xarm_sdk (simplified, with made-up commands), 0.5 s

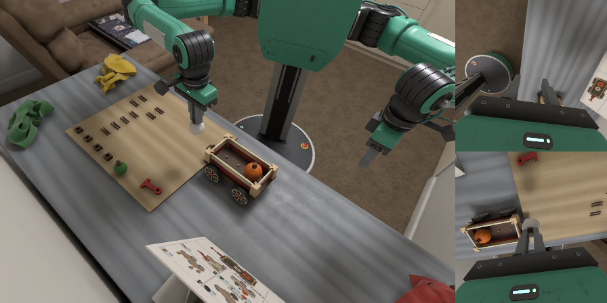R 633 -189 197, 0 0 -100, -37 -93 0, 11. L 620 265 230, 1 -2 -100, 93 -37 1, 46. Camera 1125 46 724, -61 -17 -78, -34 94 6
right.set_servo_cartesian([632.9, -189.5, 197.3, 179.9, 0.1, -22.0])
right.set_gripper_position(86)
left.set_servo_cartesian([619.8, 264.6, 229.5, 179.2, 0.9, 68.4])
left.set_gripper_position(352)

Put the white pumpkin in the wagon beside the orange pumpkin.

right.set_servo_cartesian([645.5, -68.1, 191.4, 180.0, 0.2, -28.1])
right.set_gripper_position(3)
left.set_servo_cartesian([619.9, 265.1, 229.6, 179.2, 1.0, 68.4])
